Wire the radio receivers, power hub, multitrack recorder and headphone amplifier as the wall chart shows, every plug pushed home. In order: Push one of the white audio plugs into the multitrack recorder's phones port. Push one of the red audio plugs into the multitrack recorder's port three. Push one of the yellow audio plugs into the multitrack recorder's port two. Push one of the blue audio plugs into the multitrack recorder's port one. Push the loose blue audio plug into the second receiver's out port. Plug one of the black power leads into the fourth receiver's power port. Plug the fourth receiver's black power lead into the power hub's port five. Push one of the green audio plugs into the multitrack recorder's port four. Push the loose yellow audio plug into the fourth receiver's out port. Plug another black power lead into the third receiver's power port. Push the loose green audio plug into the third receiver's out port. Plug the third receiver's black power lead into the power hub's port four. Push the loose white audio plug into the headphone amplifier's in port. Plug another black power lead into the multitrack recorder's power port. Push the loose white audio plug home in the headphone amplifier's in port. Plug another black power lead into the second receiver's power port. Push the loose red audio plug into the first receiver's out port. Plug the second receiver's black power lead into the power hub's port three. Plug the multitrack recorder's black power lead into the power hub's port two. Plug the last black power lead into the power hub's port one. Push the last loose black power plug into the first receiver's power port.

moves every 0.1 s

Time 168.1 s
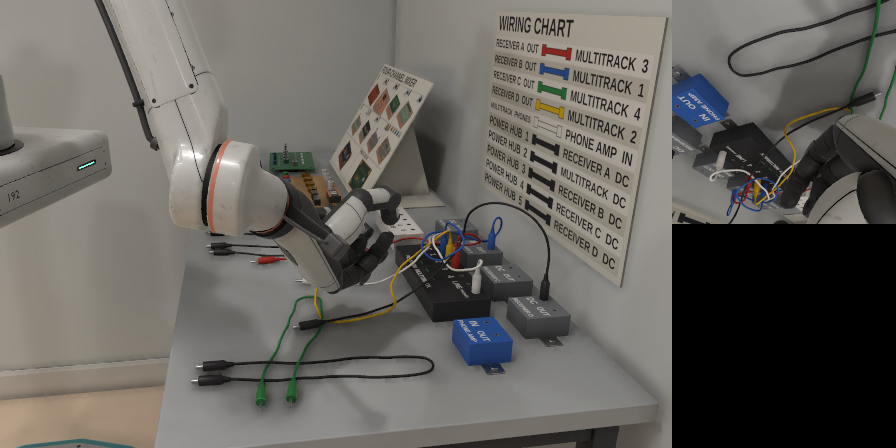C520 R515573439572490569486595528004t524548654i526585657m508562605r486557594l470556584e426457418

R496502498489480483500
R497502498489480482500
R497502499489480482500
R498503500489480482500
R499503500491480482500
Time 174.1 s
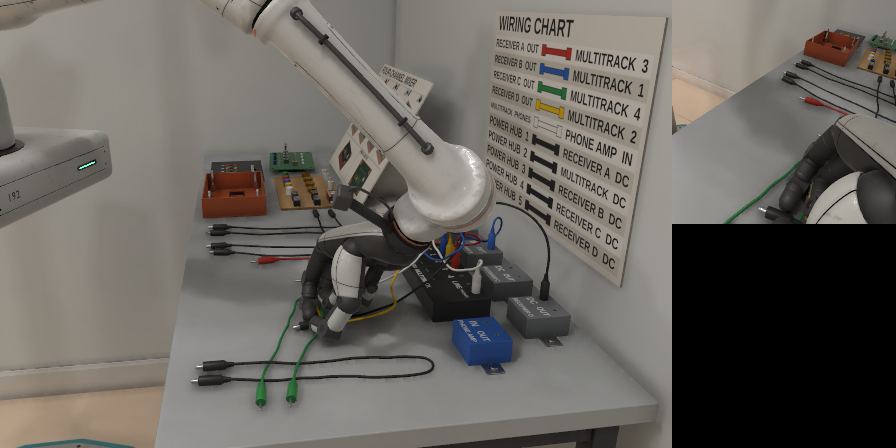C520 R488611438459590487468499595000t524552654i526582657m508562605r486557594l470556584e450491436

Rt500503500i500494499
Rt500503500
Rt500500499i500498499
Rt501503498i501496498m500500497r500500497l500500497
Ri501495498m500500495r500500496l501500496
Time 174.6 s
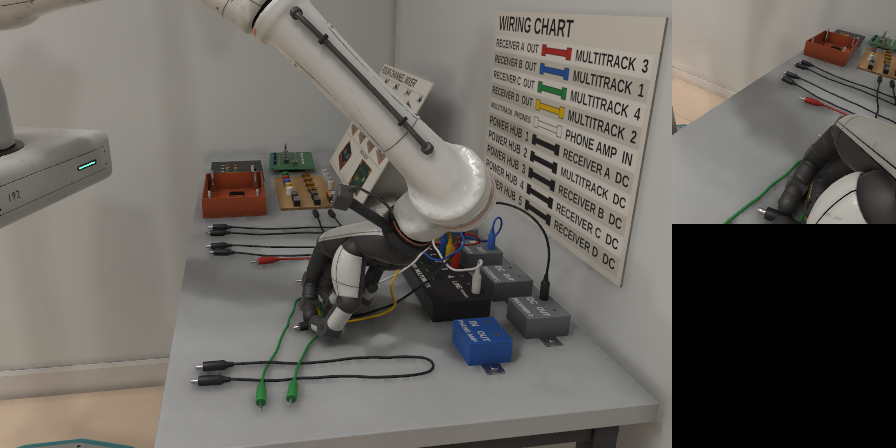C520 R488611438460591487468499595000t524552654i526579657m509561604r486557593l470556584e450491436

R499497500r500500496
R499494500t500503499i500496498m500500495r500500496l501501496
R499490500t500503499i500497498m500500496r500500496
R499489500r500501497
R499492500m500501498r500502498l500501499
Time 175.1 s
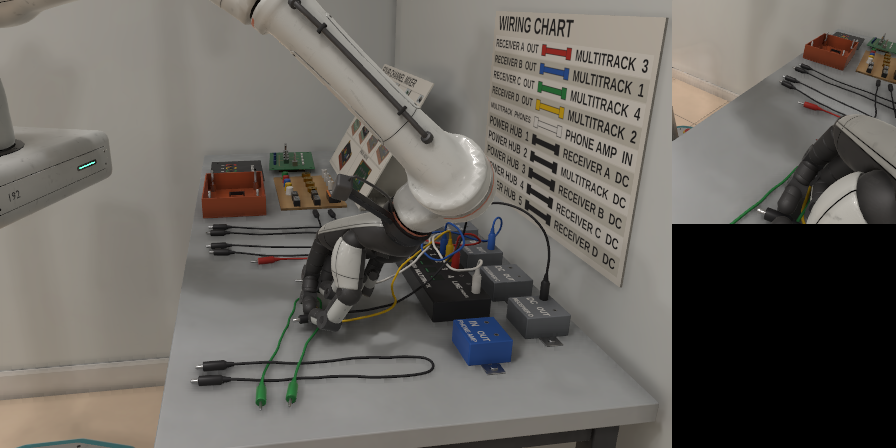C520 R488608438460591487468499595000t524552655i526578657m509562597r486557587l470557578e450488437

hold
hold
hold
hold
R499495500t501504498m500500501
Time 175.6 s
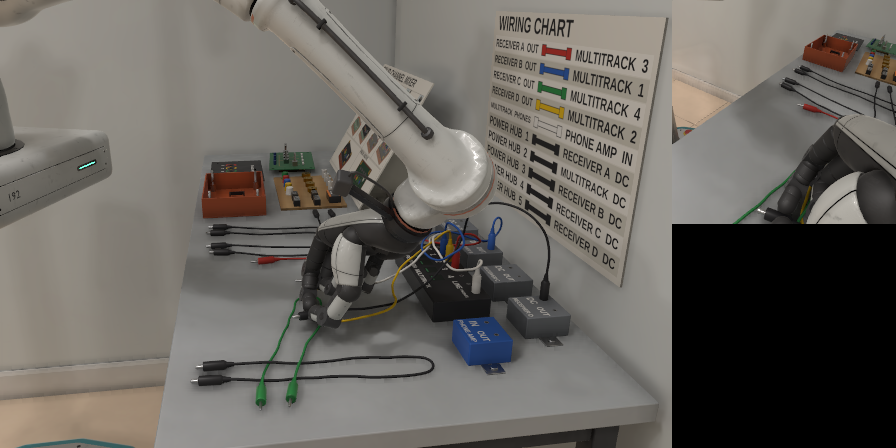C520 R488607438460591487468499595000t524552655i526578657m509563596r486559586l470558578e450488437

R499491500t501505498i501495498m500500498r499501498l500500498
R499489500t501506498m500500496r499501496l500501497
R498489501l500501497
R495483504497501497500t501506497i501495497m500501496r500501496l500501497
R490479509494501493500
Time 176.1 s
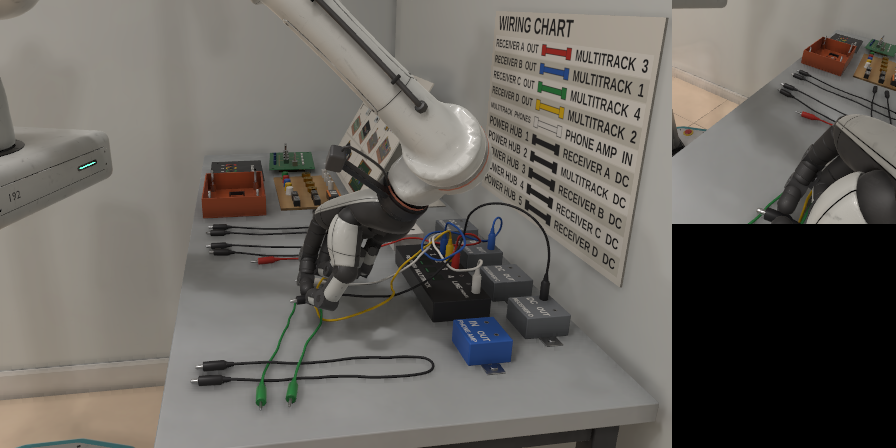C520 R487600439462591484469504595000t524552655i526578657m509563591r486560581l469559574e448481438

R484480514493500489500t501506497i501494497m500501497r500502498
R481486516493500486500t501507496i501493496
R480489518492499483500t501509496i501492496r500501499
R480490522491497480500i502491495
R481491524490496478500t502511494i502489494l500500499
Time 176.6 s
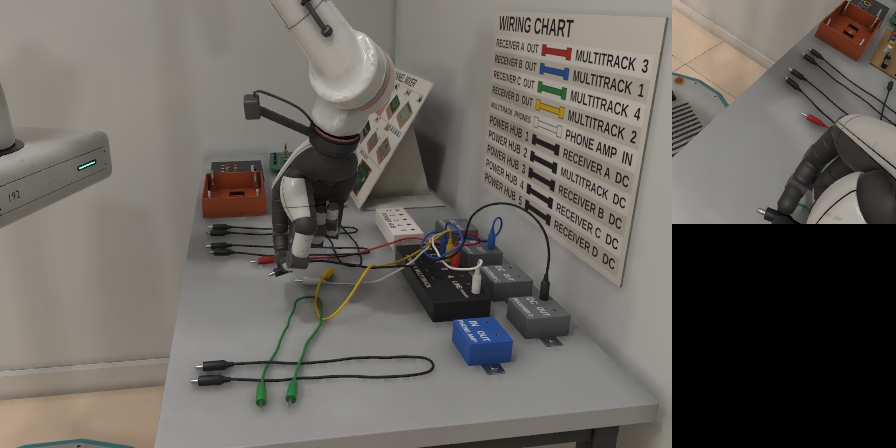C520 R479595447488595470471526592000t524552655i526578657m509564589r486561580l469559573e432450448

R483491526489495477500t502512494
R487492528487493479500
R492493527486493481500
R496495525486494485500
R498495521487495489500
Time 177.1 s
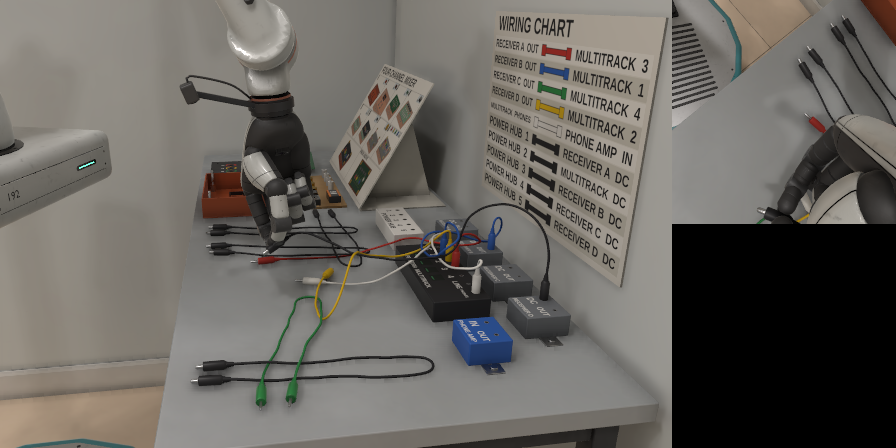C520 R476590460525581447477558578000t524552655i526578657m509564589r486561580l468559572e413434463

R500496519489498493500
R502497519488502497500t502511495i502490495
R504498520485506499500t502512494i502489494
R506497524482509498500
R508496528479511496500
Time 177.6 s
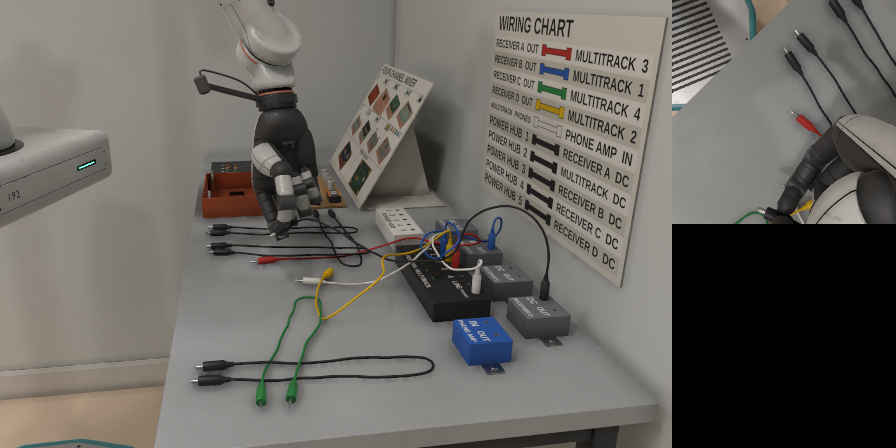C520 R478588472525558423487581557000t524552655i526578657m509564589r486561580l468559572e415437477

R511496532476514492500
R513496534474516488500
R516495535475517483500
R519495534478518479500
R524494532482518475500
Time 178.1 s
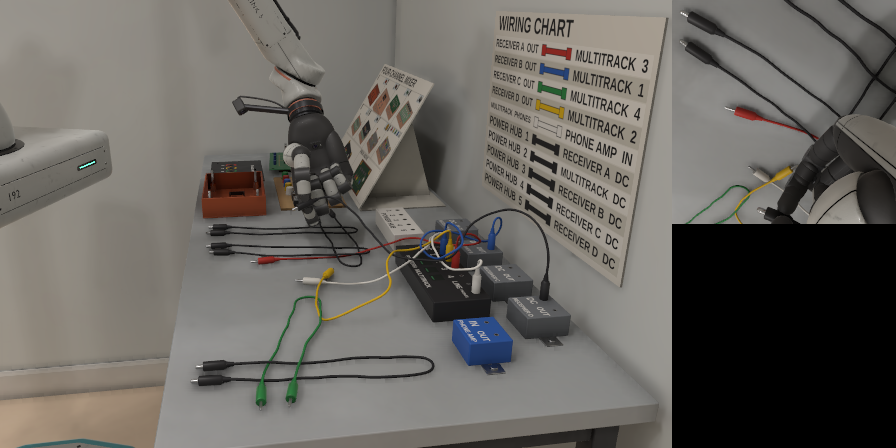C520 R487583489505515401526595516000t524553655i526578657m509564589r486561580l468559572e425459502

R527494528487516472500
R528495527493514469500
R529496527498512468500
R531496526503510468500
R533497521508508468500
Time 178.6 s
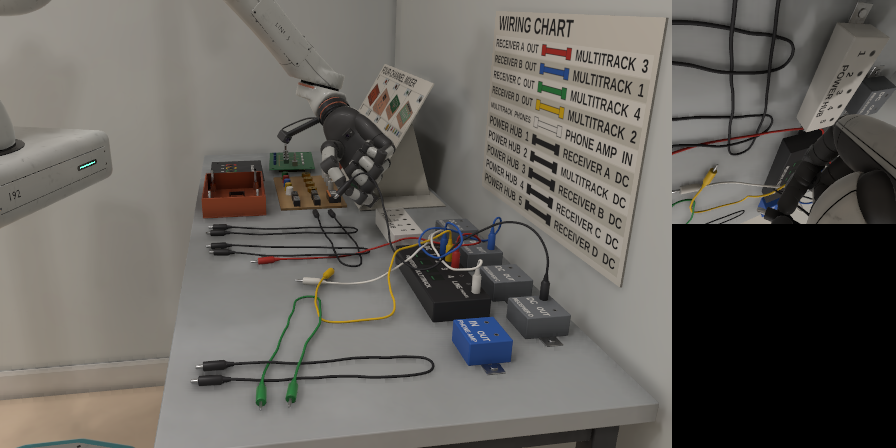C520 R503581504487514402576565499000t524552655i526578657m509564589r486561580l468559572e429478513

R536496514513505469500
R538496508518503471500
R540497503521501473500
R539501500523499476500
R536509498524497479500
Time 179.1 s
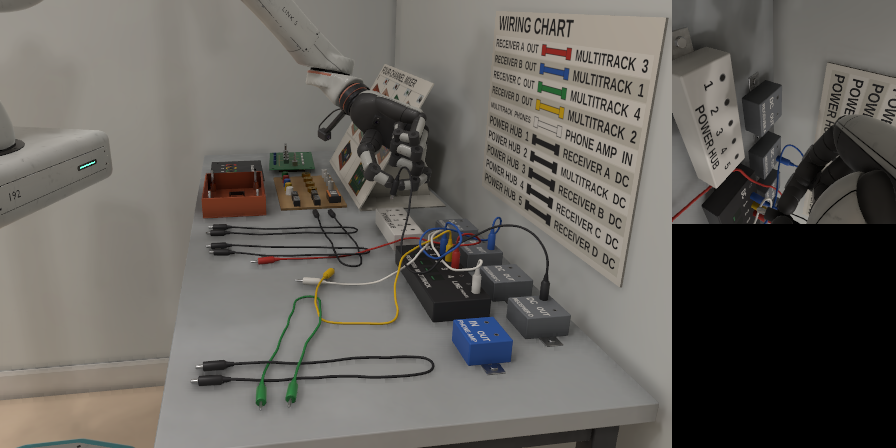C520 R525583509499553415598518510000t524552655i526578657m509564589r486561580l468559572e430473509

R529516497522496483500
R516521497517496489500
R505522497512497493500
R501516497
R500509497
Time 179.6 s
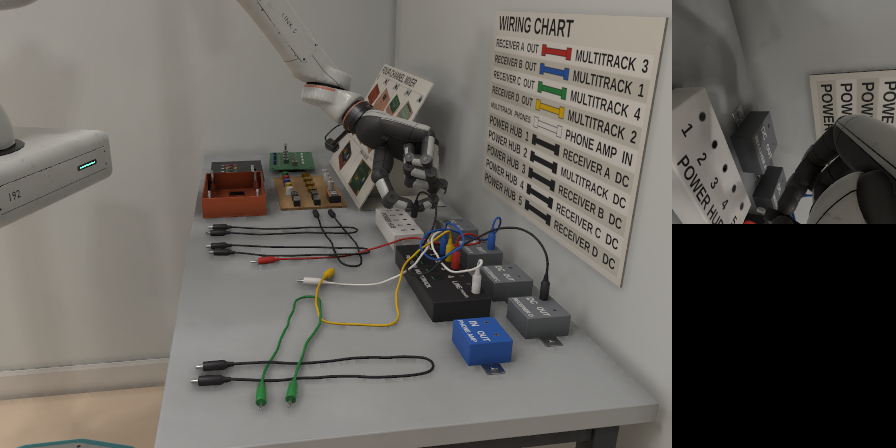C520 R532594509512569429599500516000t524552655i526578657m509564589r486561580l468559572e432471504

R499503498501500500500i502490494
Rt501508496i501493497r499501499l501501500
Rt501506497i501495498
hold
hold
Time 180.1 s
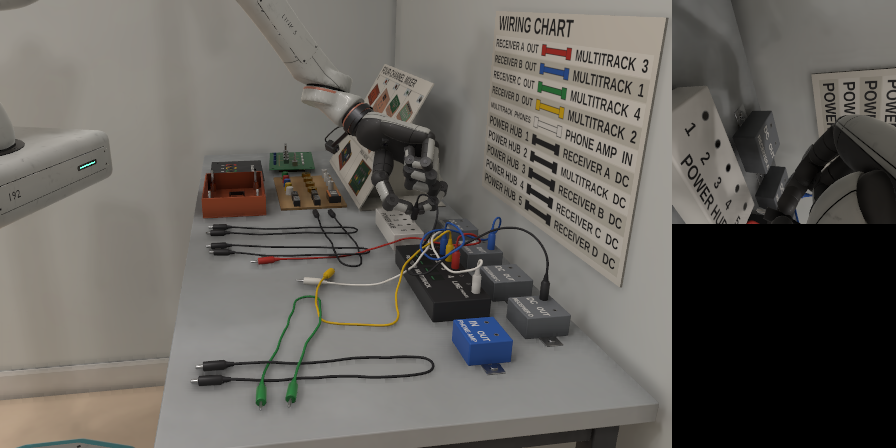C520 R532594509512570429599500516000t524552655i526578657m509564589r485562579l469560572e432471504

R499503500500500499500
R498508502t501507496i501494497
R498508502
R499505500t501508496
R500502498501499500500
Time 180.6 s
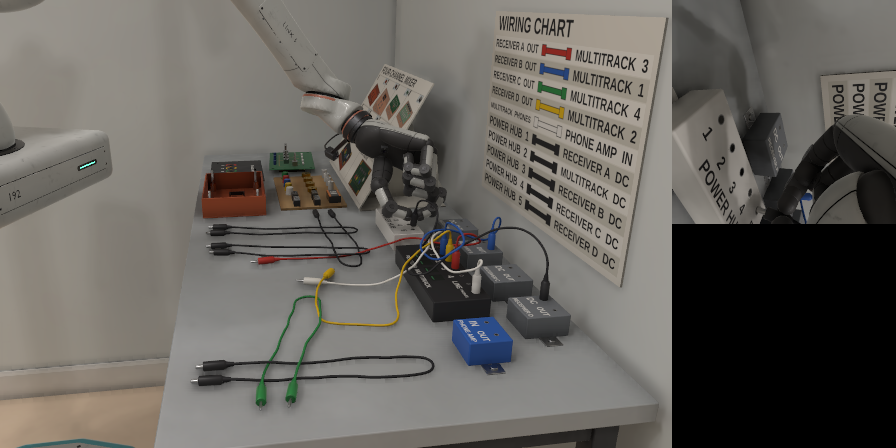C520 R532598510512570429599499516000t524552655i526578657m509564589r485562579l469560572e433474505

R500501496
R500500496
R500500497
R499500499
R497500501
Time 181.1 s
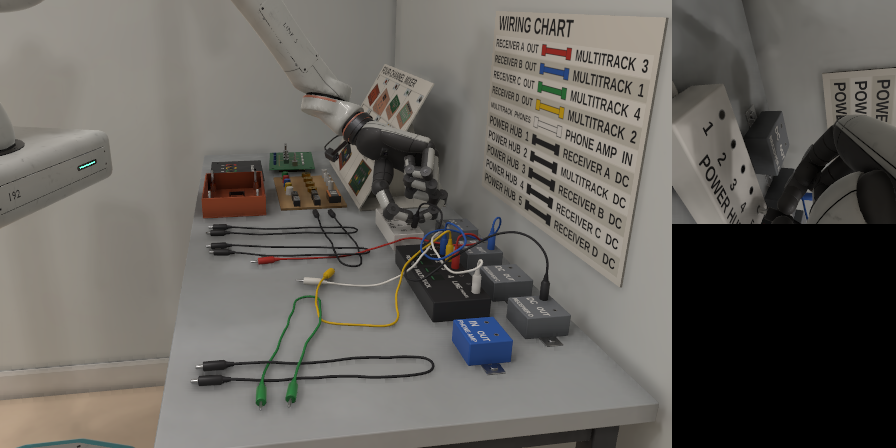C520 R532598509512570430599499517000t524553655i526578657m509564589r485562579l469560572e434473504

hold
Rt502509496i502492496
Rt502510495i502490495
Rt502512494i502489494
Rt502514493i502487493
